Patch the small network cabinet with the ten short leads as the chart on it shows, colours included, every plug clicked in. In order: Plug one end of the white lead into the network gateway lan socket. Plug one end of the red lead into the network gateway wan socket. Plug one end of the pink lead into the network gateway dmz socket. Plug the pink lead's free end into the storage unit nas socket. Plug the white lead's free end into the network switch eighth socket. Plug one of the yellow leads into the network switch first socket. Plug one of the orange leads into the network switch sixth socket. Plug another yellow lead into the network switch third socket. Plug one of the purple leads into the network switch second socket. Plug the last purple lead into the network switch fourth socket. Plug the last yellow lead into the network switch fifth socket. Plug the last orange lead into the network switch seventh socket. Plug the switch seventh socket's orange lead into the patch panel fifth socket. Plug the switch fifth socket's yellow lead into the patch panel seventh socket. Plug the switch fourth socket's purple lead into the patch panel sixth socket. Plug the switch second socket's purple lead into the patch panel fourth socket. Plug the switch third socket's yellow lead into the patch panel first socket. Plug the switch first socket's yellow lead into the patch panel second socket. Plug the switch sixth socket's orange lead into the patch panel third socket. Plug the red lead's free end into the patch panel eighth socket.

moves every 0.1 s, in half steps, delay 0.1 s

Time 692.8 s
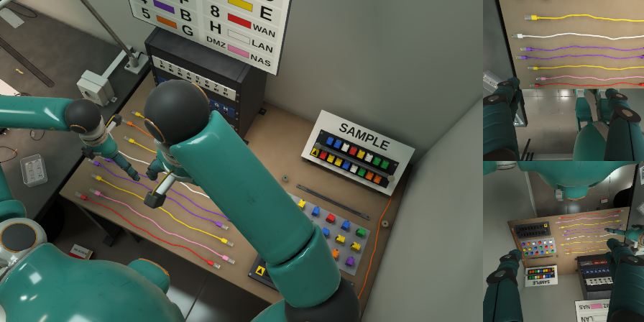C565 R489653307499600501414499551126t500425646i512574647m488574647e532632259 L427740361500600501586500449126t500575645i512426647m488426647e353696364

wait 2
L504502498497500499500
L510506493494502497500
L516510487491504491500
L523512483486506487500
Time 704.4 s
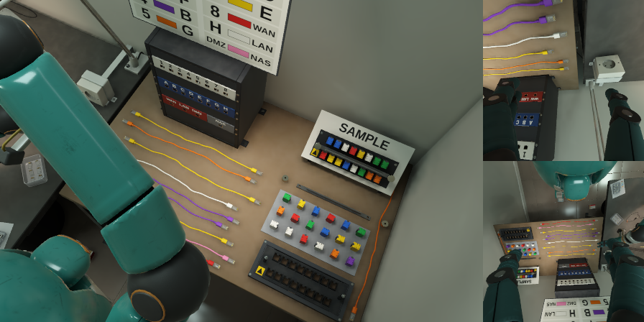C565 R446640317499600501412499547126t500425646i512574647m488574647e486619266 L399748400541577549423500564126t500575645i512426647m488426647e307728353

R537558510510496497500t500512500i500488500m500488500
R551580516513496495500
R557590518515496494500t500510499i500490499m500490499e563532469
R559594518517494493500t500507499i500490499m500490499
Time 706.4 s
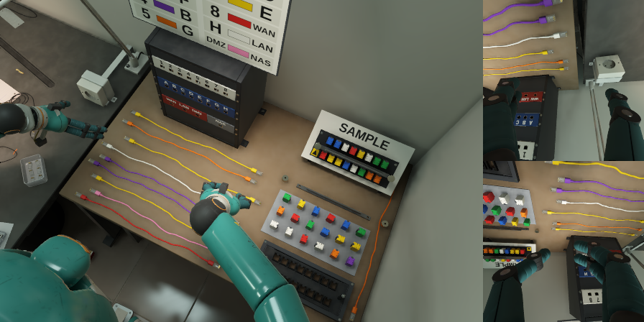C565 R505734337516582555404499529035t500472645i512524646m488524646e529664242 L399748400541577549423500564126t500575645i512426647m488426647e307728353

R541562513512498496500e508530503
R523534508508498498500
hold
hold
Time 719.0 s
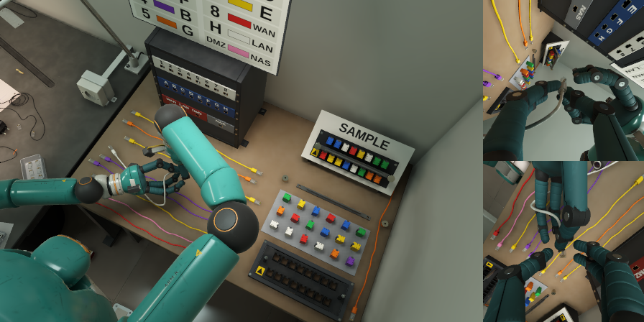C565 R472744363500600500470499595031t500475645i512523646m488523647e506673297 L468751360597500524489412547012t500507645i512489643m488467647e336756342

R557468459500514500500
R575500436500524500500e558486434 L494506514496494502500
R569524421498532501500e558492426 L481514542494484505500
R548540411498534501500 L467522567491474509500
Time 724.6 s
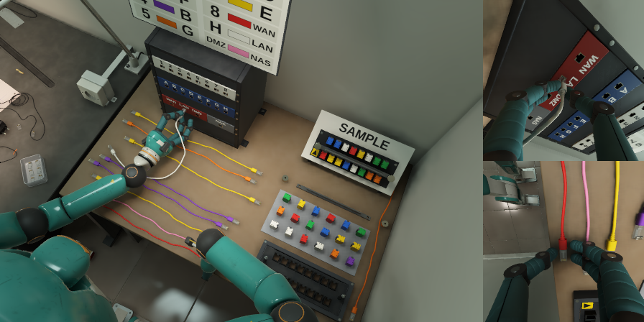C565 R495788305500600501546499589016t500484646i512517647m488517647e532688256 L466766413554492584450417525011t500506645i512489643m488467647e371763325

R501504497t500506499i500494499m500493499 L505500518
Rt500506500i500494500m500494500 L505498518
Rt500501499i500498499m500499499 L504498520
Rt500505498i500495498m500496498 L504498520
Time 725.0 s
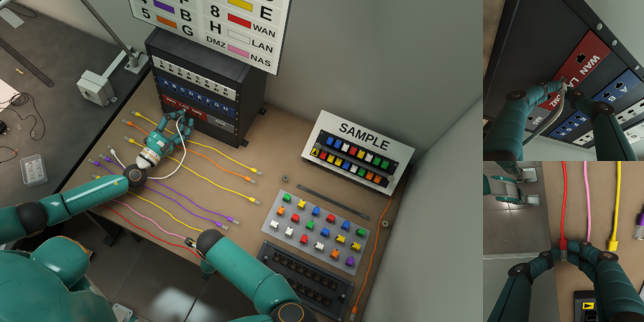C565 R494788304500600501546499589008t500487646i512513648m488513647e532688256 L467766414555487582449417522011t500506645i512489642m488467647e371761329

Rt500508496i500493497m500494497
R501502502t500510496i500492497m500493497
R501502502i500492497
hold
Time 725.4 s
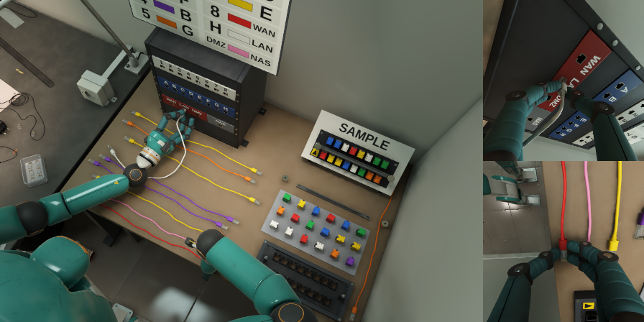C565 R494789304500600500546500589007t500488645i512512647m488512646e532688256 L467766414556487582449417522011t500506645i512489642m488467647e371761329

Rm500493498
hold
R502504504
hold
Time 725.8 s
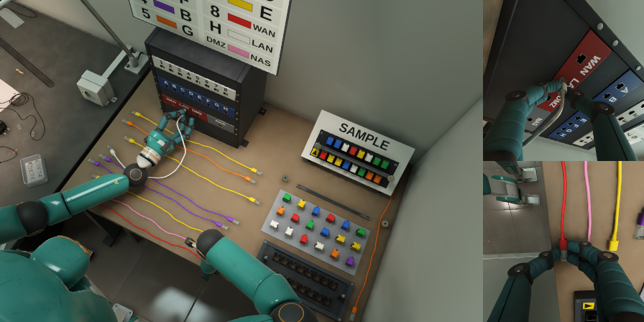C565 R494789304500600500546500589007t500488645i512512647m488512647e532688256 L467766414555487582449417522011t500506645i512489642m488467647e371761329

hold
hold
hold
hold
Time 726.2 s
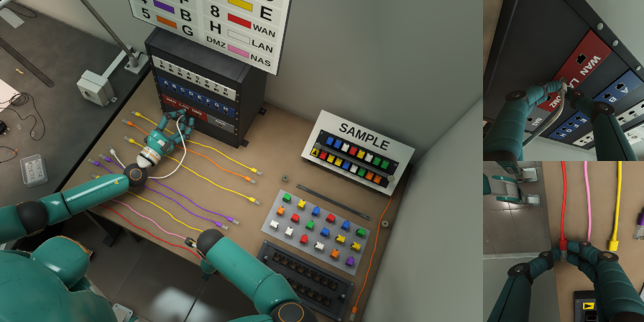C565 R494789304500600500546500589007t500488645i512512647m488512647e532688256 L467766414555487582449417522011t500506645i512489642m488467647e371761329

hold
hold
hold
hold
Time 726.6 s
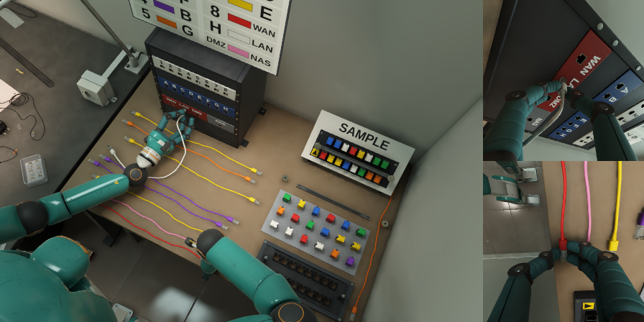C565 R494789304500600500546500589007t500488645i512512647m488512647e532688256 L467766414555487582449417522011t500506645i512489642m488467647e371761329

hold
hold
hold
hold
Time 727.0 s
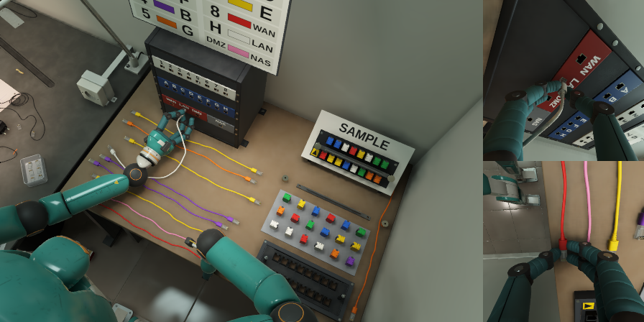C565 R494789304500600500546500589007t500488645i512512647m488512647e532688256 L467766414555487582449417522011t500506645i512489642m488467647e371761329

L500498518
L502498521
L504498525
L503498528
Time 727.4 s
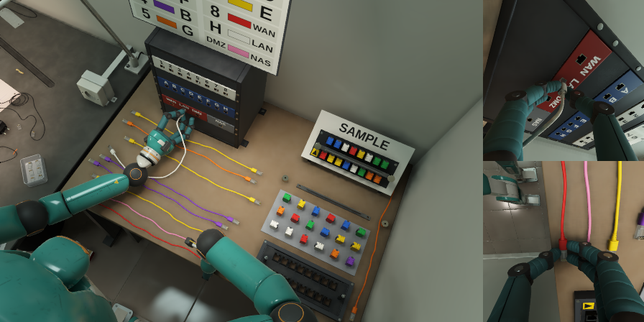C565 R494789304500600500546500589007t500488645i512512647m488512647e532688256 L467766415556487582449417522011t500506645i512489642m488467647e372761330

L504498529
L505498531
L505498531
L505496531
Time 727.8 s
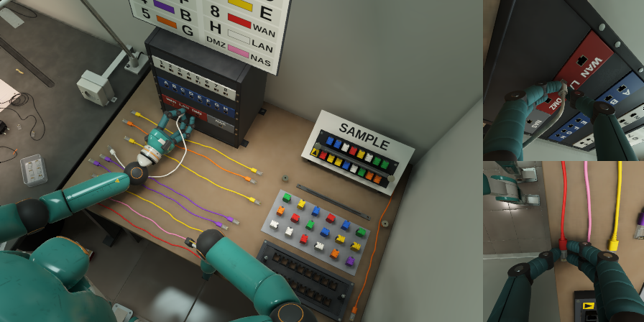C565 R494789304500600500546499589007t500488645i512512647m488512647e532688256 L468766416556487582449417522011t500507645i512490641m488467647e372760331

hold
L503496528
L500498513
L496498500
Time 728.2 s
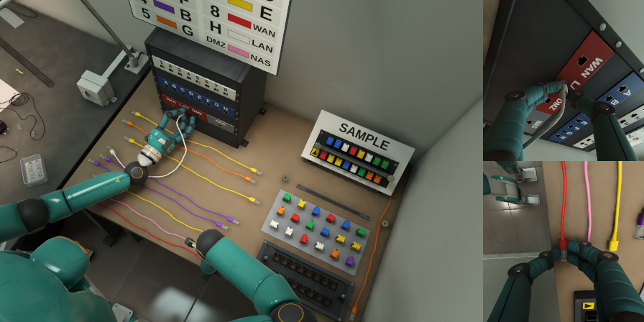C565 R494789304500600500546500589007t500488645i512512647m488512647e532688256 L468766416556488582449417522011t500507645i512490640m488467647e372760331

L495500494
L494500492
hold
hold
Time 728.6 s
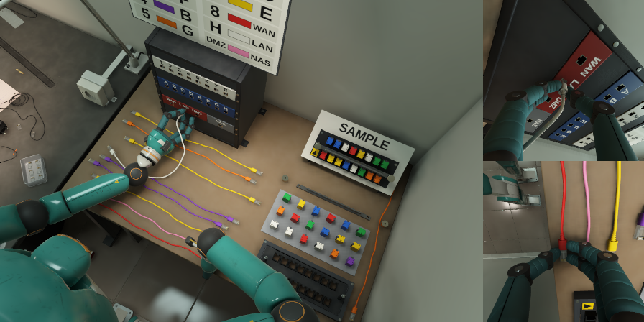C565 R495789304500600500546500589007t500487646i512512646m488511646e532688256 L467766415555487582449417522012t500507646i512489642m488467647e371761329

hold
hold
hold
L496498493
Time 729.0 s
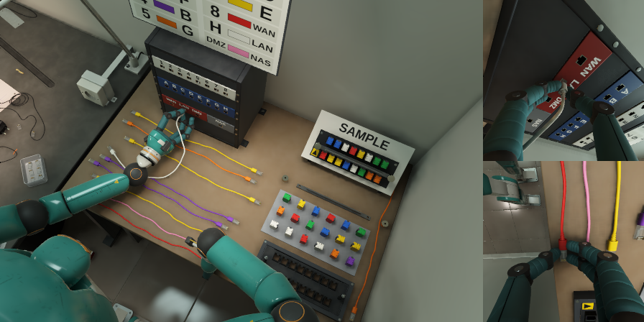C565 R495789304500600500546500589007t500487645i512512646m488511646e532688256 L467766415555487582449417521012t500507646i512489642m488467647e371761330

hold
hold
hold
hold
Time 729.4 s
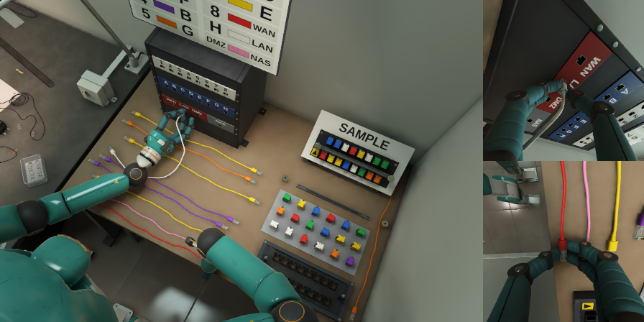C565 R495789304500600500546500589007t500487646i512512646m488511646e532688256 L467766415555487582449417521012t500507646i512489642m488467647e371761329

hold
Lt500496496i500502501m500514500
Lt500526499i500480505m500505500
Lt500531498i500475505m500501500
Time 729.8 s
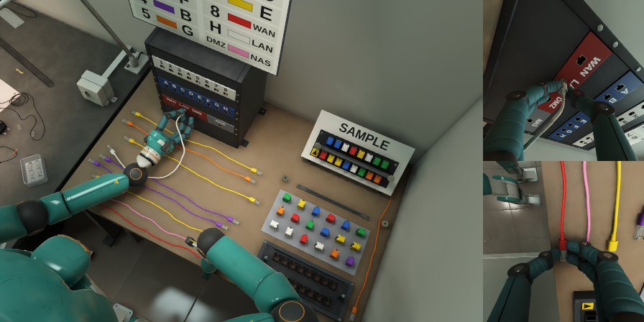C565 R495789304500600500546500589007t500487645i512512646m488511646e532688256 L467766415555487582449417521011t500508645i512488643m488473647e371761329

Lt500528499i500474503
Lt500508500i500492500
Lt500497501i500503499
Lt500494501
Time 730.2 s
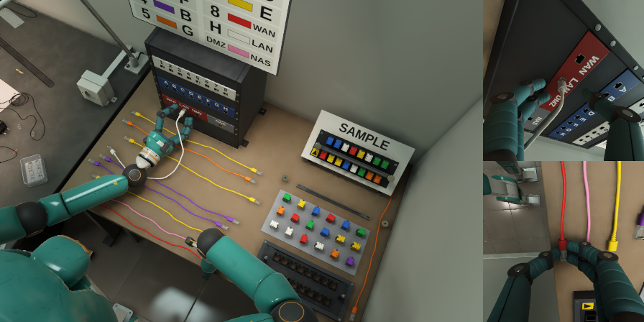C565 R495789304500600500546500589007t500487645i512512646m488511646e532688256 L467766414555487582449417521050t500535644i512465647m488471647e370762329

hold
hold
Li500501500
R501500502 L499500498501500502500
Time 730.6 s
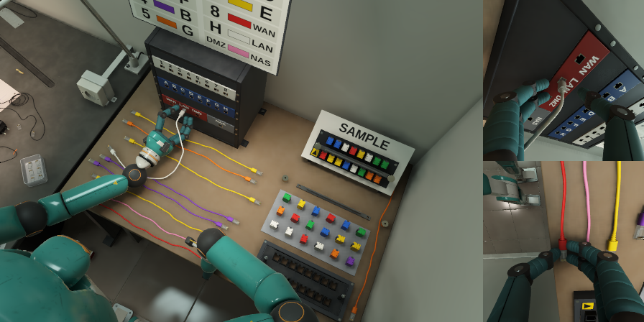C565 R495789304500600500546500589007t500487645i512512646m488511646e532688256 L467766414555487582449417521043t500530645i512470647m488471647e370762329

R501472502 L488502481507500514500
R500438504500498500500 L477502465516500530500
R491418525500486500500e495452503 L473500467522500542500
R481418553500474500500e487456532 L476502481526500550500
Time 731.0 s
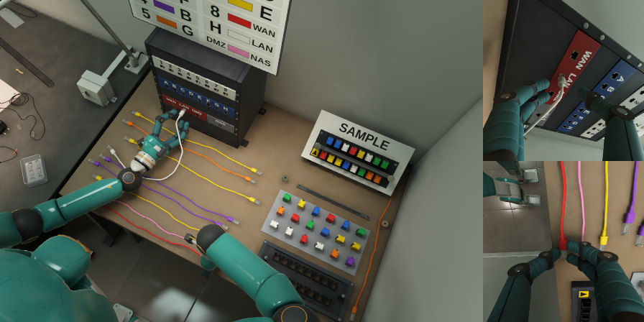C565 R494777307500600500542500591007t500487645i512512646m488511647e532681255 L463766408558490581467406512043t500530645i512471647m488471647e365766323

R471434578500468500500e480472560 L480504492526500554500
R464452596500464500500e471486578 L481506494527498556500
R462458599500462500500e465492584 L482506491529500555500
R461456602500462500500e460492582 L482502491529500555500
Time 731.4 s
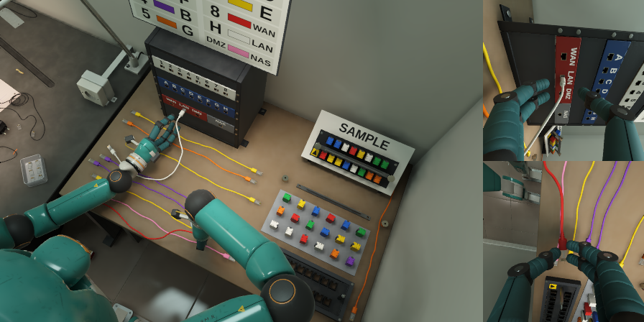C565 R488766323500600500520500598007t500487645i512512646m488511647e528678265 L459767407560497580502400495043t500530645i512471647m488471647e360768322

R460460600500462500500e457496581 L467510488526500554500
R461458602500464500500e452496577 L449508484523500544500
R461460602500464500500e447498575 L431512468507500514500
R462458599502462499500e442498571 L427506452491502482500
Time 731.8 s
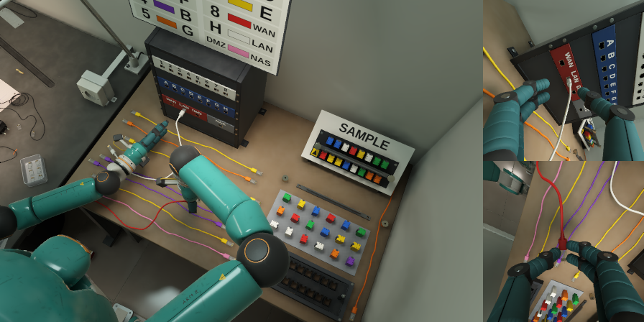C565 R479757345500600499492501600007t500487645i512512646m488511647e518676283 L450768404560503580535409477043t500530645i512471647m488471647e348766327

R466464586502466499500e446500560 L446496440475508466500
R471470569503474501500e453500547 L474484433468516460500
R485484540500486500500 L502474431463524463500
R496494514 L524468429461532469500
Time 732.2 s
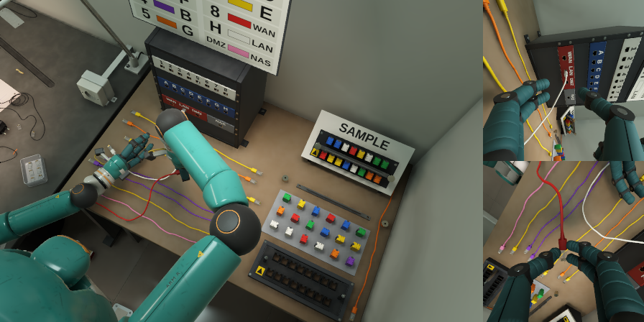C565 R472749363500600499470501595007t500487645i512512646m488511647e505676298 L441766388569503572506400498043t500530645i512471647m488471647e332770317

L532466427461536473500
R502502499503500501500 L532468427459536474500
L537468433458538472500
R500500500500500500500 L543472439460538471500
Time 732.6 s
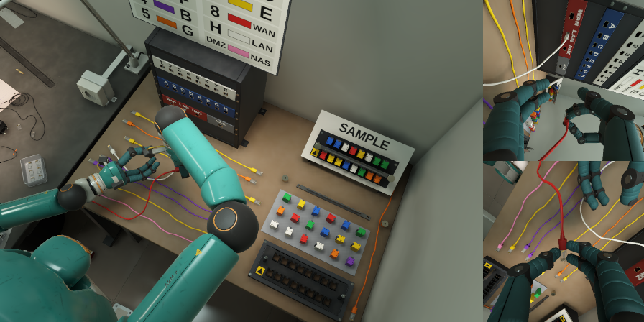C565 R472749363500600500469499595007t500487645i512512646m488511647e506676298 L449758372587505549489405529043t500530645i512471647m488471647e326765326

L548484461467532477500
L548496484473526483500
L534498496483516489500
hold
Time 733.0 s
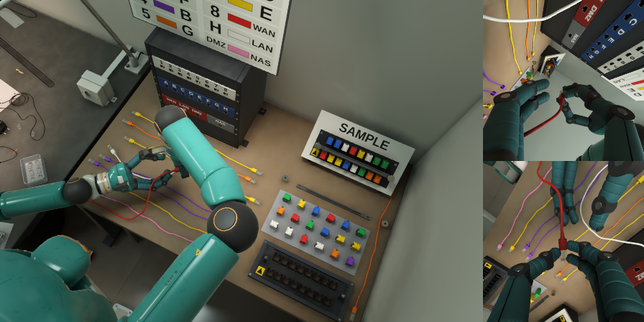C565 R472749363500600500469500595007t500487645i512512646m488511647e505676298 L459756366595500531484415550043t500530645i512471647m488471647e330762333

hold
R500500500
hold
hold
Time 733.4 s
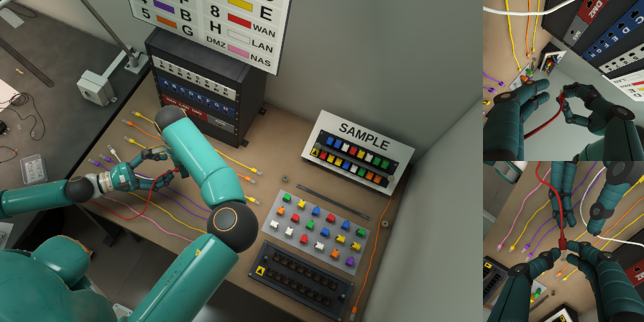C565 R472749363500600500469500595007t500487645i512512646m488511647e505676298 L459756366595500531484415551043t500530645i512471647m488471647e330762333

L510488481504504503500t500496501i500505500m500506500
L524476465505510506500
L538478473505510506500t500495500i500505500
L545488490t500495499i500504499m500504499
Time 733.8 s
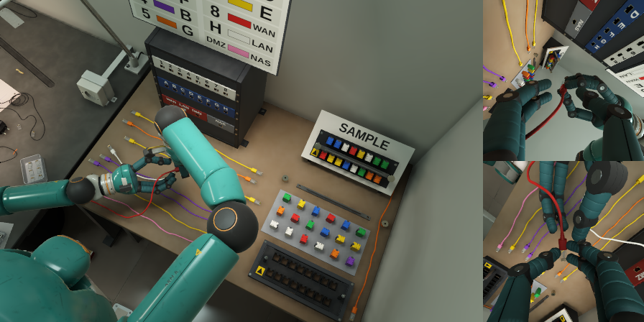C565 R472749363500600500469500595007t500487645i512512646m488511647e505676298 L464752361597502526489413549034t500527646i512475647m488476647e333759338

L530494498501502502500t500487496i500510498m500510497
Lt500499500i500501500m500501500
hold
Lm500496501
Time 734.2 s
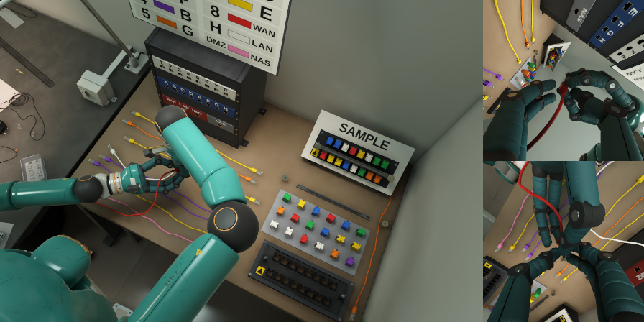C565 R472749363500600500469500595007t500487645i512512646m488511647e505676298 L468751360597503525490413548023t500520644i512480646m488480646e337758340

hold
hold
Lm500499500
hold
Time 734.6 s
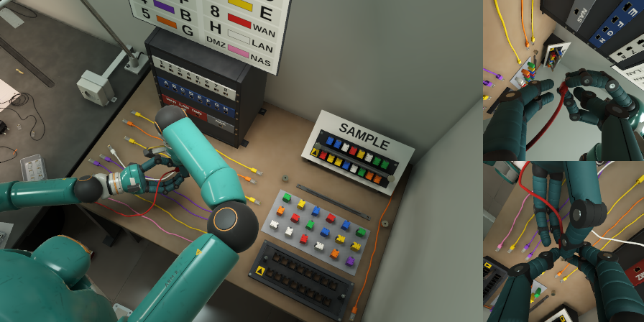C565 R472749363500600500469500595007t500487645i512512646m488511647e505676298 L468751360597503525490413548029t500524645i512477646m488478647e337758340

hold
hold
hold
hold
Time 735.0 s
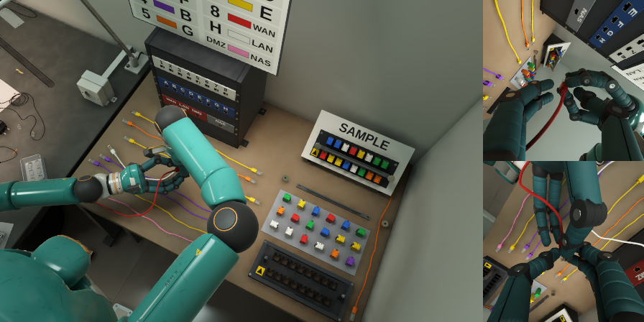C565 R472749363500600500469500595007t500487645i512512646m488511647e505676298 L468751360597503525490413548030t500524645i512477646m488477647e337758340

hold
hold
hold
hold
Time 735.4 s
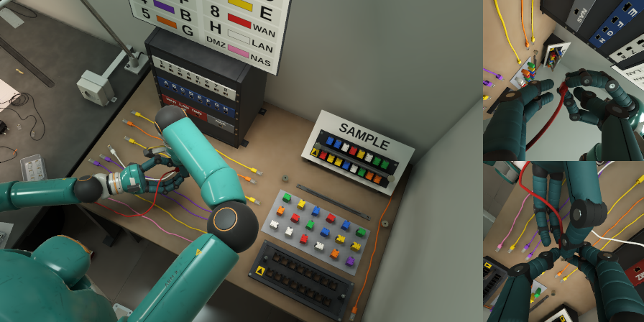C565 R472749363500600500469500595007t500487645i512512646m488511647e505676298 L468751360597503525490413548030t500524645i512477646m488477647e337758340

hold
hold
hold
hold
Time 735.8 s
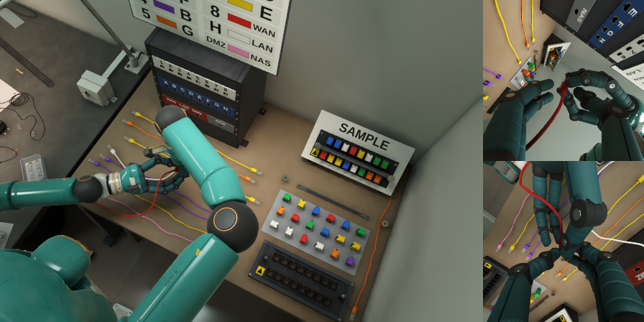C565 R472749363500600500469500595007t500487645i512512646m488511647e505676298 L468751360597503525490413548030t500524645i512477646m488477647e337758340

Lt500483499i500515499m500490500
Lt500478496i500522491
Li500522491
Lt500490497i500521489
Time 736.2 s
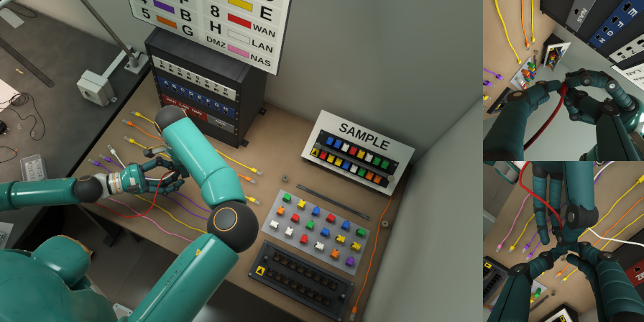C565 R472749363500600500469500595007t500487645i512512646m488511647e505676298 L468751360597503525490413548013t500510644i512490643m488468647e337758340

Lt500485494i500520489
Lt500481492
Rt500511495i500494498m500493497
hold
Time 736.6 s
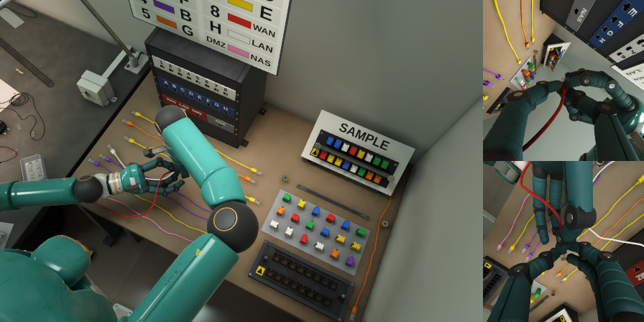C565 R472749363500600500469500595007t500487646i512512646m488511647e505676298 L468751360597502525490413548013t500508645i512490643m488467647e337758340

Lt500483492i500521488
hold
hold
hold
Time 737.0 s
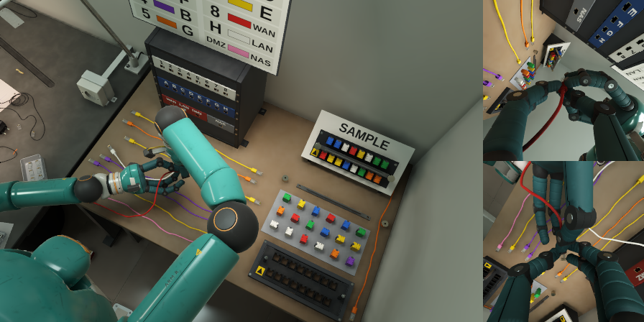C565 R472749363500600500469500595007t500488645i512512646m488511647e505676298 L468751361597502525490413548012t500508645i512489643m488467647e337758340

hold
hold
hold
hold
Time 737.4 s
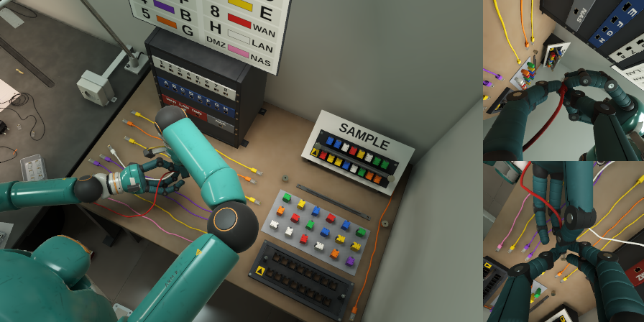C565 R472749363500600500469500595007t500488645i512512646m488511647e505676298 L468751361597502525490413548012t500508645i512489643m488467647e337758340

hold
hold
hold
hold
